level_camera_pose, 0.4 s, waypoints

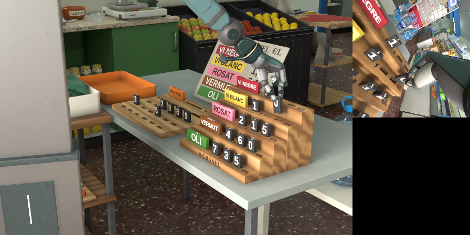R 291 411 1378, 24 93 -29, 87 -7 48, 2, tips 16 34 124, 17 56 126, 6 45 63. Base. Camera 1398, 0 33 95, 100 1 0
R573603594524593471587493548002t500500500i500500500m500500500 B500500500

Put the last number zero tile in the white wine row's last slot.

R573606594525592471587492548000t501509497i501491498
